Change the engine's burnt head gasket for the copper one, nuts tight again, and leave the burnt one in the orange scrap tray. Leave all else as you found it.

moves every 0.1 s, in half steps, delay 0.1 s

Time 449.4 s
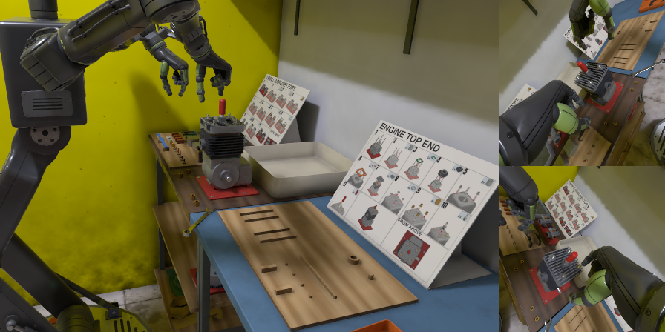C521 R475565546501599511563491577038t515512625i515585626m506544574r490540566l479539559e463503445 L447575587504600495402505518010t515471624i516435625m507456574r490459566l478461560e380540659

R475588452t500509500i500489500 L507588494495494496500
R479598465t500509500i500488500 L506586496497494497500
R483600472t500509500i500489500e516564491 L503586497
R486602480t501510497i501487497m500500499r500500499e518566502 L501586498499498497500
R490604486t501504500i500496500m500500501r499500500e519572507 L499586497e492538493
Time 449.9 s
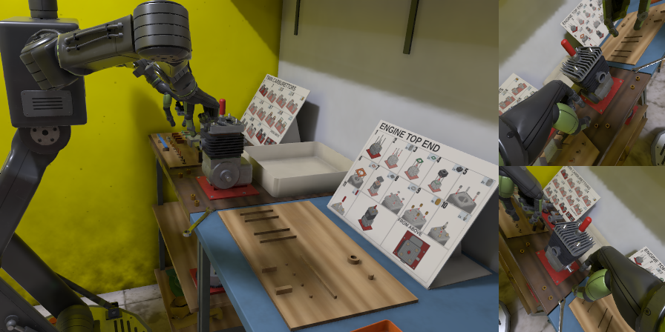C521 R470590535500599512565491575014t515527625i515567626m506544574r490540566l479539559e466520439 L449600586507599492401508513010t515471624i516435625m507456574r490459566l478461560e378554657

R495604492t501513496i502486496m500500499r500500499l500500499e519576511 L498586499e495538492
R497604497t499498501i499502501m500500501r500500501l500500501e517576517 L500584500e495540490
R498604499i499504501l500500501e512576519 L498582499e497540486
R497598501t499493502e508572518 L497576501e494536487
R498580499e503560514 L498562499e498528489
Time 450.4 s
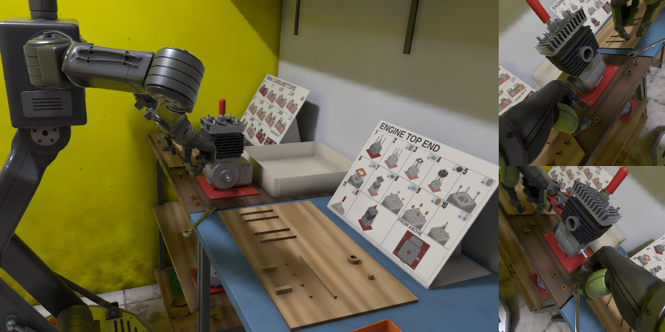C521 R469620534500599512566491575008t515530624i515563625m506544575r490540567l479539560e470541443 L449624586507599491401509513010t515471624i516435625m507456574r490459566l478461560e377564654

R498558499r500500499e500544511 L496544499
R498528499 L498522499
R498506499
hold
hold
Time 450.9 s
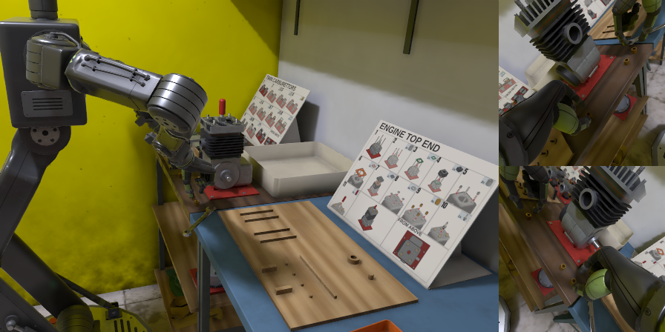C521 R469631534500599512566491575011t514528625i515564626m506544575r490540566l479539560e470547445 L449633586508599491401509513010t515471624i516435625m507456574r490459566l478461560e376567653

hold
hold
R500498500
L500496500
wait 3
R498512499500502500500 L499510502500504500500
R496524499500504500500 L500522504500510500500
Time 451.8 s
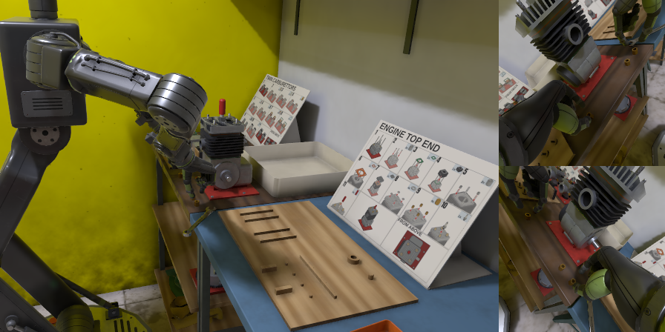C521 R470631534500599512566491575011t514528625i515564626m506544575r490540566l479539560e470548445 L449633586508599491401509513010t515471624i516435625m507456574r490459566l478461560e377567653

R496524500 L501524503
R497520501500502500500 L500520500
R500518500 L498518499500502500500
R499516497 L498516499
hold
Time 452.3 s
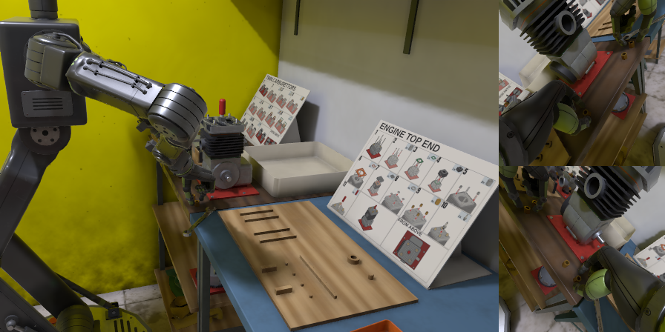C521 R469637534500599512567491573011t514528625i515564626m506544575r490540566l479539560e469553446 L450639587507599491402508518010t515471624i516435625m507456574r490459566l478461560e376569652

L498500499
R498500499
hold
Rt501506500i501494500 Lt500496500i500504500
hold
Ri500494500 Li500505500
Rt500505500i500494500 Lt499497500i500505500
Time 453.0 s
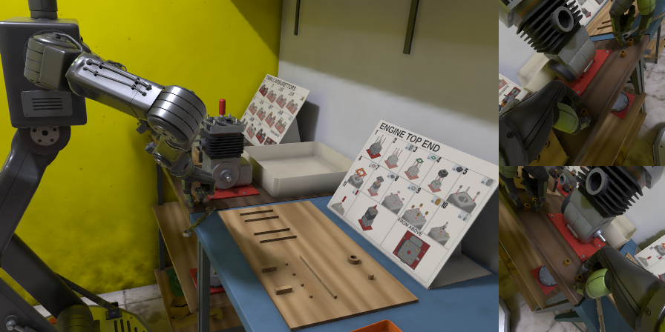C521 R469638534500599512567491573004t515533625i516560626m506544575r490540566l479539560e469553446 L449640586507599491402509518005t515468624i516439625m507456574r490459566l478461560e376569652

Rt500501499i500498499 Lt500497500i501505500
Rt500506498i501494498m500500498r500500499l500500499 Lt500499500
Rt500508497i501493497m500500497r500500497l501500497 Lt501497499i501504498m500500499
Rt501508498m500500497 Lt501494498i501507497m500500497r500500497l501500497
Rm500500497r500500497l501500497 Lt501493498
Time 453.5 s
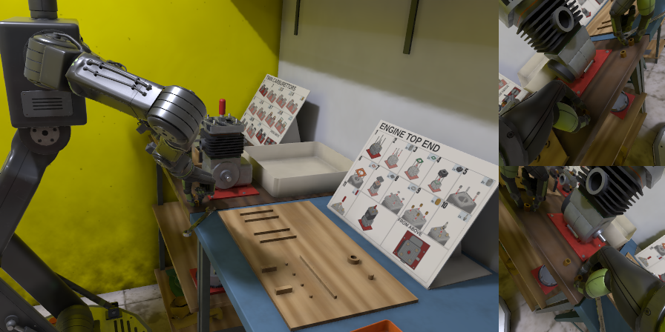C521 R469638534500599512567491573002t515534624i516558625m506544572r490540564l479539558e469553446 L449640586507599491402509518003t515467624i516442625m507456574r490459566l478461559e376569652

Rm500500497r500500497l500500497 Lt501492498m500500497r500500497
Rm500500497 Lm500500497r500500497l501499497
Rm500500497r500500497l500500498 Lm500500497
Lm500500497r500500497
Rm500500497r500501498l500501498 Lm500500497r500500497l500499498
hold
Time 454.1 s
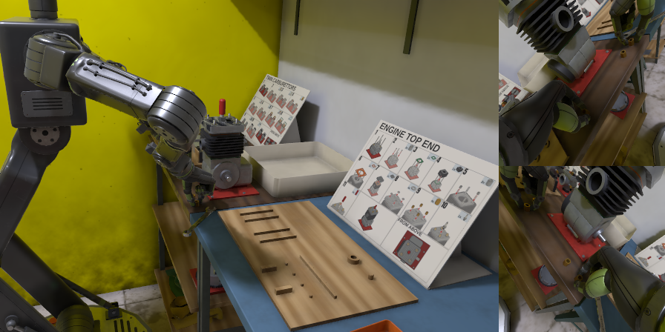C521 R469638534500599512567491573002t515534624i516557625m506544568r490540559l479539554e469553446 L449640586507599491402509518002t515466624i516443625m507456568r490459560l479460554e376569652

Lm500500497r500499498
R496500499m500500498r500501499l500501499
hold
hold
hold
R498470499e503478497 L498470499
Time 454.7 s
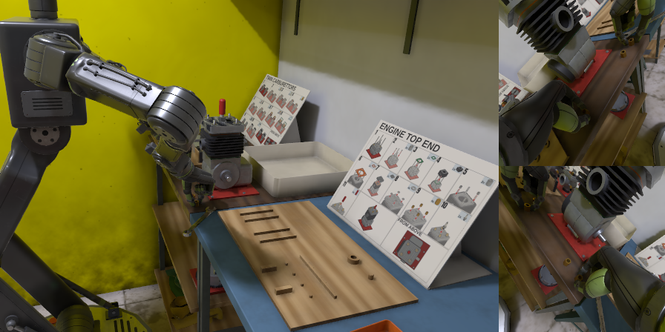C521 R469638534500599512567491573002t515534624i516558625m507544564r490542558l478541552e469553446 L449640586507599491402509518002t515466624i516442625m507456565r490459558l479459553e376569652

R498438499e505456493 L498438499r499499499l500499499
R500412500e505436487 L498412499
R500398500e500432483 L498398499
R497390501 L498392499
R498388499e491422484 L498390499
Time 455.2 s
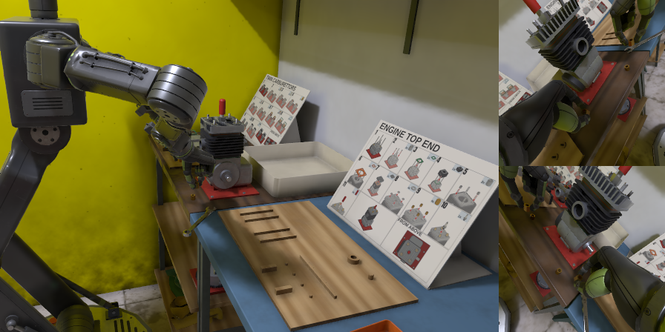C521 R469618534500599512567491573002t515534624i516558625m507544564r490542558l478541552e469537442 L450619587507599491402509518002t515466624i516442625m507456565r490458557l478458552e377558657

R498388499e487418483 L499390497
R500390500500498500500e481420482 L499390497
R509392505500490500500e475418487 L499390497502498501500
R517398511497482501500e474420490 L501396498502494501500
R528424517497472501500e478426502 L507422498500482500500
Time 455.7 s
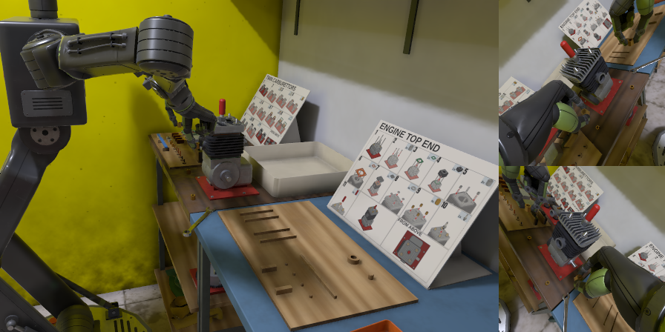C521 R470588534500599511563491577002t515534624i516558625m507544564r490542558l478541552e463515437 L450589587508599492402509516002t515466624i516442625m507456565r489458557l478458552e380544659

R535452521500466500500e486438516 L513452499499466502500
R543464522500464500500e494456521 L516464497499460502500
R545468523500462500500e506488519 L518468498502458501500
R542476524501460498500e520528514 L516476497502458501500
R540484523499458497500e531556514 L515484495502460501500
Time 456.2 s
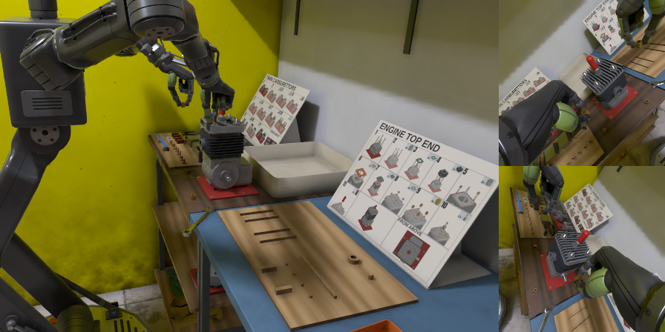C521 R481576541497599510535491593002t515534624i516558625m507544564r490542558l478541552e464508442 L454577587509599494402508483002t515466624i516442625m507456565r489458557l478458552e395540654

R541486522498458499500e535566521 L515486495502460501500
R544488531498450499500e542572543 L522488491502452501500e573480457
R551490547498436499500e548562579 L533488485501438503500e589450439
R543496563500426500500 L546494474501430503500e594428419
R523508577503424499500 L560508458500430500500e596436397
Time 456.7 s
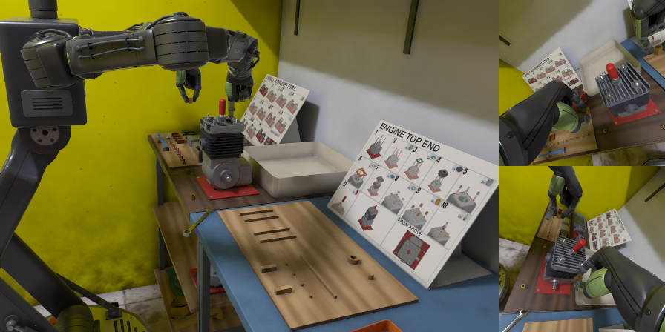C521 R495573551493600506485493599002t515534624i516558625m507544564r490542558l478541552e475525459 L462574584508600499421506439002t515466624i516442625m507456565r489458557l478458552e416530639

R503518573503432499500 L558518453501440498500e581456396
R495522554501452498500 L541522464501460498500e551468421
R493522530501474498500 L518520479500478500500e525484454
R493506512501490498500 L503506491t502492498i500505499
hold
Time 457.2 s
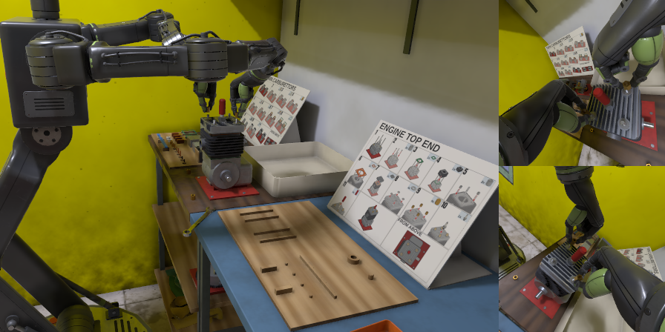C521 R496578565491600504443491582002t515534624i516558625m507544564r490542558l478541552e478531482 L474579575507600503451506413002t515466624i516442625m507456565r489458557l478458552e429522621

hold
Lt501494498i501507498
hold
hold
R497502501 L496500499
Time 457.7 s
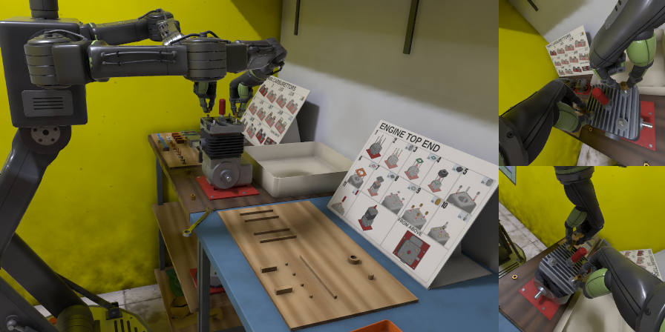C521 R496578565491600504443492582002t515534624i516558625m507544564r490542558l478541552e478531482 L474580575508600503451506413002t516465624i516441626m507456564r489458557l478458552e429522621

R497504501499500497500 L496504499499500497500e498490499
R497506501 L497506501e497482497
R497506501 L497506501e499488497
R497506501 L498504499e500488496
R497506501 L498504499e500488496
